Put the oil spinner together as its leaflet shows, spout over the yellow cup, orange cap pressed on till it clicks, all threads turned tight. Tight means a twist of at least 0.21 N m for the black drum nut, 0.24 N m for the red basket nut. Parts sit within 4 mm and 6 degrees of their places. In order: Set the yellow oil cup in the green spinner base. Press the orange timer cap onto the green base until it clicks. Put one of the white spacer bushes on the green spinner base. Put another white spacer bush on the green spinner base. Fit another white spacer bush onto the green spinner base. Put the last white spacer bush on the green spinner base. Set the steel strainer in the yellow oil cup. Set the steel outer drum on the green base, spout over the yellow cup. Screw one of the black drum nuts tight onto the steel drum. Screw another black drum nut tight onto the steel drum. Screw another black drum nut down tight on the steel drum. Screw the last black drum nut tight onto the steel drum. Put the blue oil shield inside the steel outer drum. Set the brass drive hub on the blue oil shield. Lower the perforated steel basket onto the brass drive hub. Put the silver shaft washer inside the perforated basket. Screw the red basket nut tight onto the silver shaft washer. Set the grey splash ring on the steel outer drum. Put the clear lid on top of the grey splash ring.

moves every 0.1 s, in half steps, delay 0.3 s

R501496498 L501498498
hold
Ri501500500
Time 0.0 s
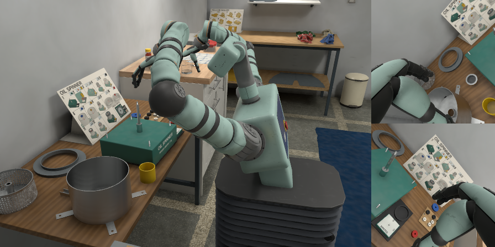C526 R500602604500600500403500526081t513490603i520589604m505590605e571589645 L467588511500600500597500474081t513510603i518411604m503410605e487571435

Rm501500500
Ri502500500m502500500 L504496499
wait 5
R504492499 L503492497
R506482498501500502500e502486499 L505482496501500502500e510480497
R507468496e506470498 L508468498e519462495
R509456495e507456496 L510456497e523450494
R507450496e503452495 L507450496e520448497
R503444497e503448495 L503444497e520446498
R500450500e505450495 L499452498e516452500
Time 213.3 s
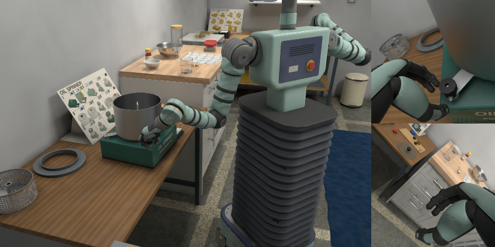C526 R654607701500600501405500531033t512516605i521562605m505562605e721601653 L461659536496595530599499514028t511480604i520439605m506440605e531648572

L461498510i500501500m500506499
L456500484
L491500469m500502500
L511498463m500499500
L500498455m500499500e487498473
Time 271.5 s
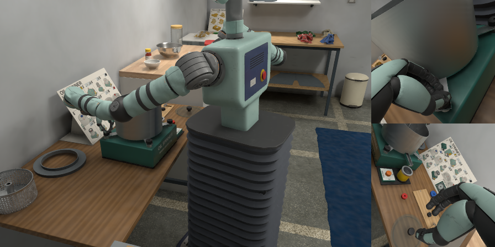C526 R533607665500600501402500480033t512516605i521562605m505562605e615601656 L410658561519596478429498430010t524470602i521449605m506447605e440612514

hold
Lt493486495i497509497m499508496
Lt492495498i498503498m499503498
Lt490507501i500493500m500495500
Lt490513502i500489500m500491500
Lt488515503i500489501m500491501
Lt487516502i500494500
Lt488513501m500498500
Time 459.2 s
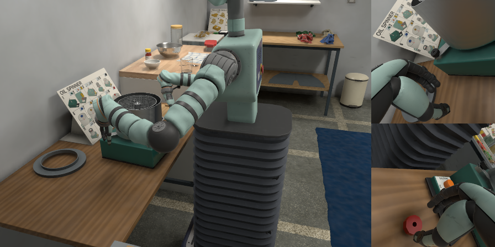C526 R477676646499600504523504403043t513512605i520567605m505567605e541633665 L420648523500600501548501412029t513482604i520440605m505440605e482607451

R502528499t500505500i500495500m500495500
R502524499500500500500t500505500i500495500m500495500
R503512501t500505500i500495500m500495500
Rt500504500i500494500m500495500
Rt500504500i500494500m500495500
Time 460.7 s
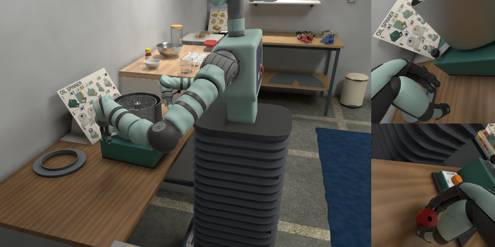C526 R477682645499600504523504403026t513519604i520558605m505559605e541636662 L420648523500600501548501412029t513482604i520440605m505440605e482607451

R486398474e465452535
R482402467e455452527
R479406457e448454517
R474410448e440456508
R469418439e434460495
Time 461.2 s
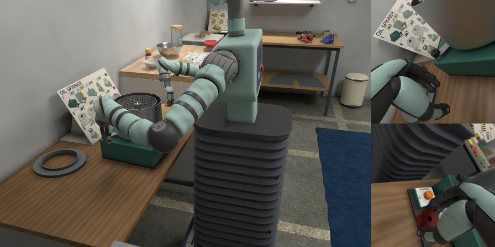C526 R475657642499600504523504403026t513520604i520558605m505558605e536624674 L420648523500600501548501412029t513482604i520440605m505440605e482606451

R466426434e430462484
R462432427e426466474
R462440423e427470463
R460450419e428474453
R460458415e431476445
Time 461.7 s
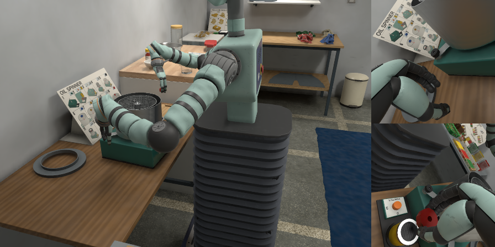C526 R468634628499600504523504403026t512520604i520558605m505558605e520612675 L420648523500600501548500412029t513482604i520440605m505440605e482606451

R463466408e436482437
R463472408e441484430
R464478406e445486425
R466484405e452486421
R467496411499502503500e461492421
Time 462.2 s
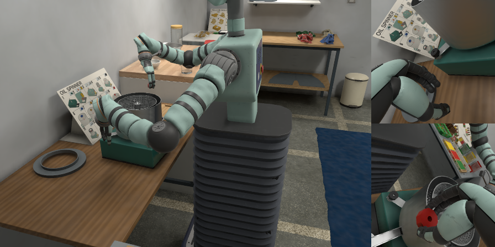C526 R456620606500600504523504403026t512520604i520558605m505558605e500604662 L420648523500600501548500412029t513482604i520440605m505440605e482606451

R470508421t503514497m500493498e472500424
R481524449
R492532477
R500522496
hold
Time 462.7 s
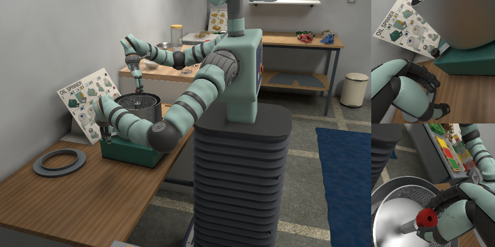C526 R445617578501600504523504403026t513520604i520558605m505558605e488601641 L420648523500600501548501412029t513482604i520440605m505440605e482606451

hold
hold
R500502500499500498500
R501508502500500496500t501515496
R501510502
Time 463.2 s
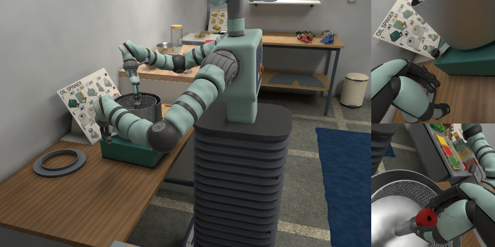C526 R444622575500600504522504403026t514519604i520558605m505558605e489604638 L420648523500600501548501412029t513482604i520440605m505440605e482606451

R501510502e500500500
R504510503e501498506
R504510503e501498506
hold
R503500501
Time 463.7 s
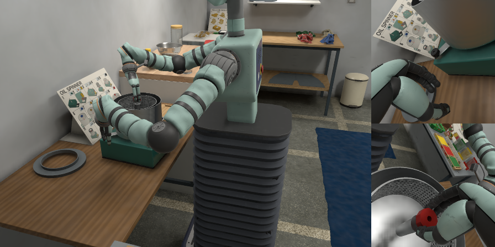C526 R443625575502600504522503403026t514519604i520558605m505558605e489604637 L420648523500600501548501412029t513482604i520440605m505440605e482606451

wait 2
Rt500508499i500496499m500497499
Rt500501500i500501500m500500501
Rt500499500m500501500
Rt500499500i500502500m500502500
Rt500498500i500502500m500502500
Ri500503500m500503500
Rt500498500
Rt500500499i500502500
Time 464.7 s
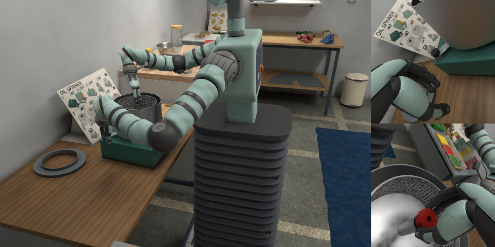C526 R443627575502600504522503403031t513516605i520560606m505560605e489604638 L420648523500600501548501412029t513482604i520440605m505440605e482606451

R515498515t499500500
R535498535
R525498529
R488498500
R457498487m500494499
R441498496m499493498
R456498486m499492498
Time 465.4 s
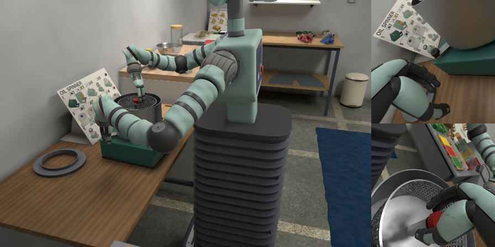C526 R447627579501600503522503403037t513515605i520563606m506567606e491606643 L420648523500600501548501412029t513482604i520440605m505440605e482606451

R495498453i498493499m500497499
R529496457m500501501
R543496499m500502501
R546496518t501501500
R554496502t507503500m500501500
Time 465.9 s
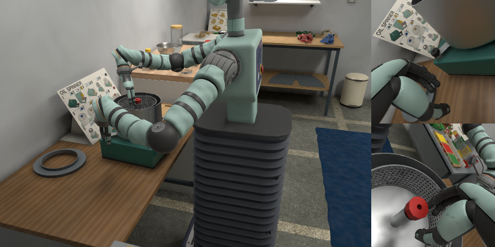C526 R438627572502600504523503403034t513515605i520563605m505560604e486601633 L420648523500600501548500412029t513482604i520440605m505440605e482606451

R546496509t510507500
R521496546t508513500e517510534
R489496550t503507500
R465498510t499501500
R449498490
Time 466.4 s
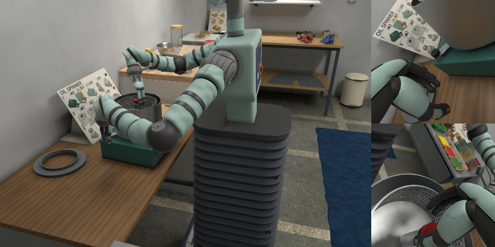C526 R449627573501600504522503403038t512512605i520562605m505562605e490606641 L420648523500600501548500412029t513482604i520440605m505440605e482606451

R439500497t498498500m499496499
R458500486i500498500m499495499
R497498454i499494500
R527496458m500499500
R541496500i500499500m500501500
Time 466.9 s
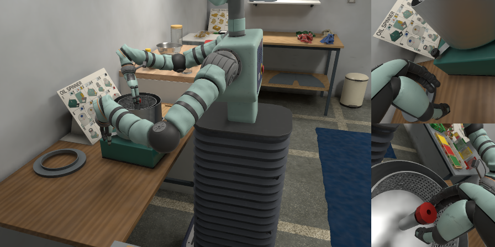C526 R440627577502600503523503403036t514517605i521568605m506564605e488602637 L420648523500600501548501412029t513482604i520440605m505440605e482606451

R546496518
R556496501
R546496509t509507500e514520522
R521496546t509513500e517512534
R490498549t504507499
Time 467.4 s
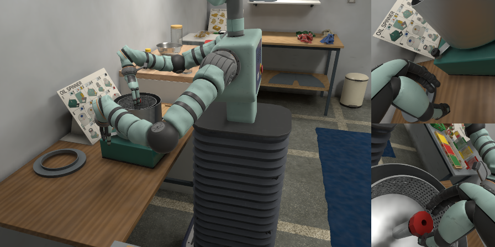C526 R444627572501600504522504403039t505510604i520562605m505563605e489604638 L420648523500600501548501412029t513482604i520440605m505440605e482606451

R465498510t500501500
R449498490t498499500
R439500497m499495499
R458500486
R497498454t499499500m500498500
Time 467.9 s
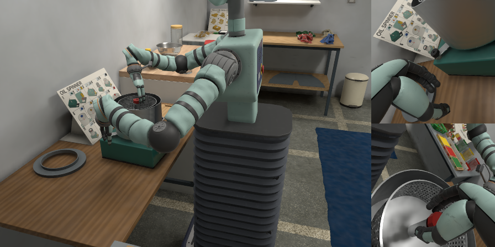C526 R446627578502600503523503403034t515518604i520562605m506567606e490605642 L421648523500600501548501412029t513482604i520440605m505440605e482606451

R529496457
R541496500m500501500
R546496518
R556498501t507502500
R546496509t510507500
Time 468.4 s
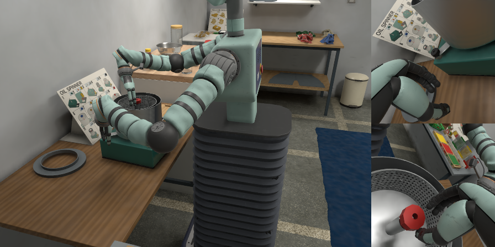C526 R439627571502600504523503403033t513516604i520563605m505562605e487602633 L420648523500600501548500412029t513482604i520440605m505440605e482606451

R521496546t509513500e517510534
R490498549t503507500e507500521
R465500510t499501500e488488482
R449498490t497499500
R439498497m499496500
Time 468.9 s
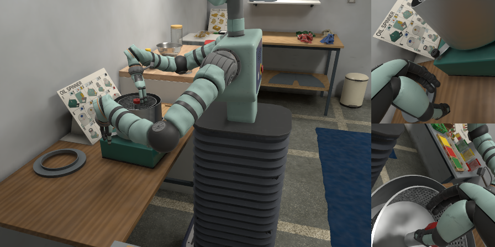C526 R450627577501600504522503403035t514515604i520562605m505563605e492606643 L420648523500600501548501412029t513482604i520440605m505440605e482606451

R458498486m499495500
R497498454m500498500
R529496457i499497500
R540496498i500499500
R546496518
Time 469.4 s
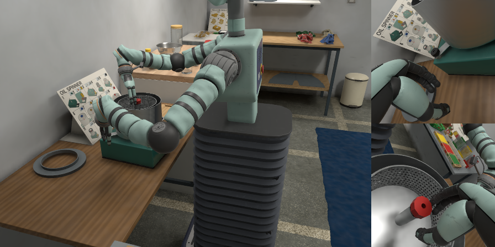C526 R438627575503600503523503403035t513517604i520565605m505563605e487601635 L420648523500600501548501412029t513482604i520440605m505440605e482606451

R557498503t507501501
R547496511t511506501
R522496547t511513500
R490498549t504508500e507500521
R464500509t499502500e487490477
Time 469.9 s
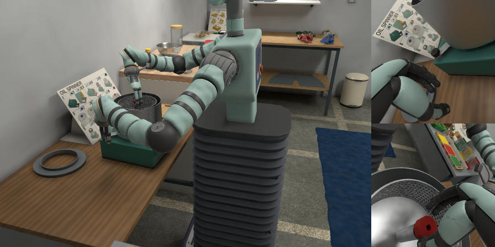C526 R447628572501600504522503403044t506505604i520562605m506562605e490605639 L420648523500600501548500412029t513482604i520440605m505440605e482606451

R448498488t497499500e476478456
R439498497e474472457
R459500488i499498500m499496499
R498498455
R527496458i499497500
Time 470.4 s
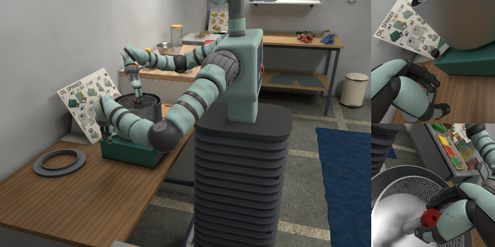C526 R443627577502600503523503403035t514517605i521564606m506566606e489604639 L421648523500600501548501412029t513482604i520440605m505440605e482606451

R540496498i500499500
R535496522
R520496516t507502501
R510496506t509505500m500501500
Rt508506500
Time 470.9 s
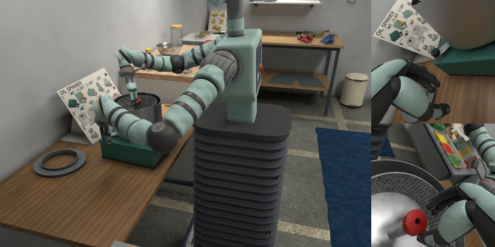C526 R442628571501600504523504403035t507514604i520562606m505562605e488603635 L420648523500600501548501412029t513482604i520440605m505440605e482606451

hold
R507498496t505508499
R526498490
R544496489t504510499
R531496524t503513499
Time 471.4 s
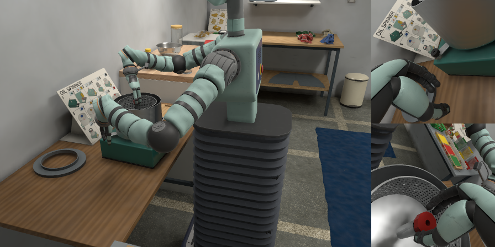C526 R444628573501600504522503403038t513512605i520562606m505563605e489604637 L420648523500600501548501412029t513482604i520440605m505440605e482606451

R502498558t500510499
R476498536t497500500
R457498496t496496501
R444498490t497495501m499498500
R444498494m499494500e478478455
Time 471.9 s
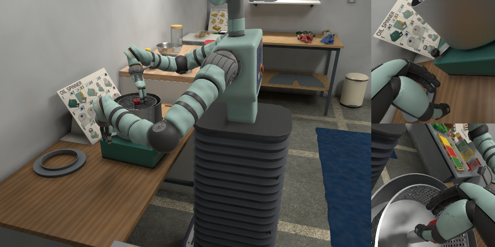C526 R449627578501600504522503403029t517521604i520562606m505563605e492606644 L421648523500600501548501412029t513482604i520440605m505440605e482606451

R475498471t499498500e486492458
R514498447i499494499m500499500e495506466
R537496475
R545496516i500500499
R551496513t504500500i500501500
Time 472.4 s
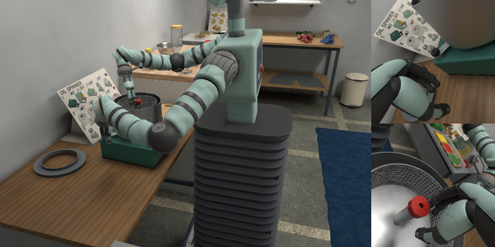C526 R438628575503600503523503403034t513517605i520565606m505563605e487601634 L420648523500600501548501412029t513482604i520440605m505440605e482607451

R555496500t509504500
R537496525t511510500
R506496556t507512499
R474498532t501504500
R453500494t498500500
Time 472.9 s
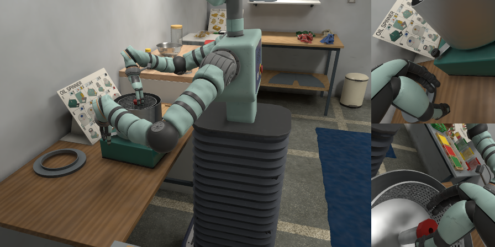C526 R447628572501600504522503403043t507506604i520562605m505562605e490606639 L420648523500600501548500412029t513482604i520440605m505440605e482606451

R442500491
R443498497t498498500
R477498471t499499500i499495500m499497499
R516498446i499494500m500499500
R537496475i500498500e509518495
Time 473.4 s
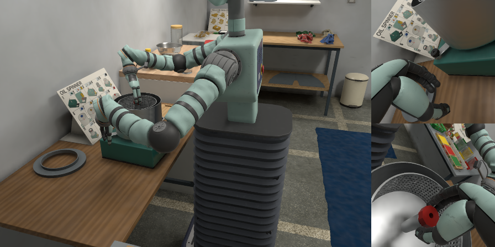C526 R441628577502600503523503403036t514517604i521567605m506565606e488603638 L420648523500600501548501412029t513482604i520440605m505440605e482607451

R544496514e517524527
R551496513i500501500e517522532
R555496500t510504501e514520522
R537496525t513510501e515512531
R509496554t513515500e514502538
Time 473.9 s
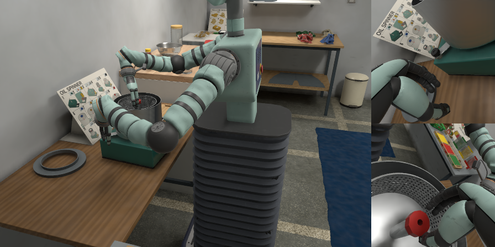C526 R442628571501600504523503403035t506514604i520562605m505562605e488604636 L420648523500600501548501412029t513482604i520440605m505440605e482606451

R477498533t503505500
R454500496t498500500
R441498489
R441498496m498495499
R474498473m499496499
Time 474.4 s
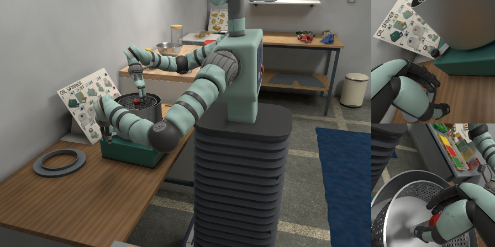C526 R448628578501600503523503403032t516518604i520563605m506563606e491606643 L421648523500600501548501412029t513482604i520440605m505440605e482606451

R514498447t499499500i499494500m500499500
R538496474i500498500
R545494516m500501500
R551496513
R555496504
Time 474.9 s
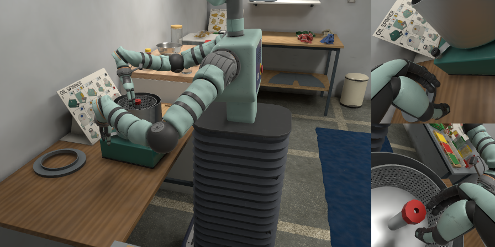C526 R439628570502600504523503403033t513517605i520563606m505562605e487602632 L420648523500600501548500412029t513482604i520440605m505440605e482606451

R543496533t521500503
R521494564t531505504e517510539
R492494536t526509501
R459498493t505503500
R438500486t496500500
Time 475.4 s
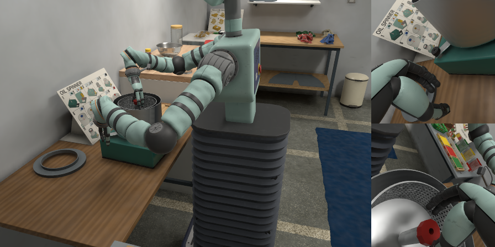C526 R447628574502600504524503403040t497510603i520562606m505563605e491606641 L419649523501600501548500412029t513482604i520440605m505440605e482606451

R434500493t493499500m499496499
R470500471m499496499
R515496448
R540494478
R548494517
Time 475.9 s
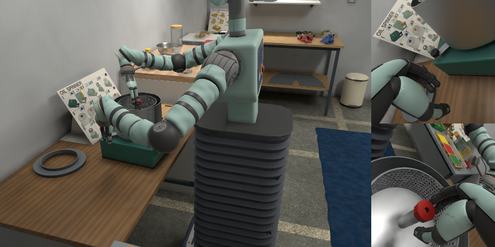C526 R438628576502600504523503403036t515516604i521566606m506564605e487602636 L420648522500600501548501412029t513482604i520440605m505440605e482607451

R551496513
R553498501t512501502
R540496531t518504503
R520494562t527509504m500501500e517508539
R491494537t523511501
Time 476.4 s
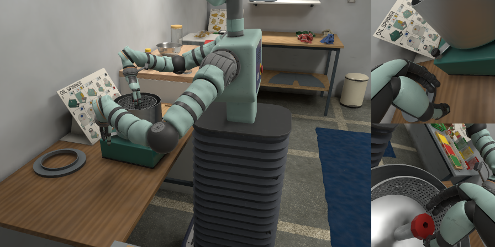C526 R445628572501600504523504403036t495513602i520562606m505562605e489605638 L420648523500600501548501412029t513482604i520440605m505440605e482606451

R459498495t505503500
R438500486t498499500m500498500
R437502494t494498500
R473500472m500496500
R515496448t498499500i499495499m500499500
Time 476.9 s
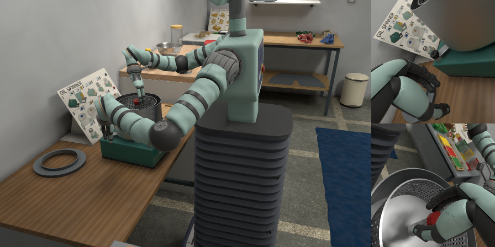C526 R446628578501600503523503403033t519518604i520562606m506567606e490605640 L422647523500600501548501412029t513482604i520440605m505440605e482606451

R539492476i499499500
R544494517
R529496523i500501500
Rt511501501
Rt514501501
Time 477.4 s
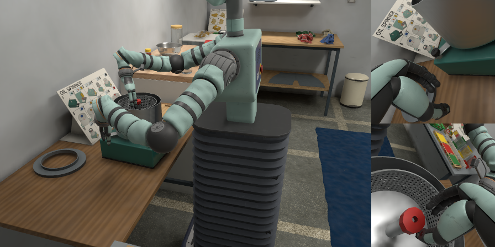C526 R441628570502600504523503403033t509516604i520562605m506562605e487603634 L420648523500600501548501412029t513482604i520440605m505440605e482606451

Rt516501501
R514498501t518502501
R530498493t514506500
R540496485t511506499i500502500m500503500
R507496501
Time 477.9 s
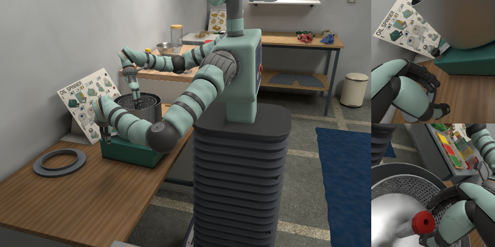C526 R443628573501600504523503403038t508512604i520563605m506562605e489604637 L420648523500600501548501412029t513482604i520440605m505440605e482606451

R470498524t496501500i500502500
R471498523500508500500t492498501
R490496510499514503500t493497501e504508503
R500496504500516504500t493498500
R504496500499514503500t497500500
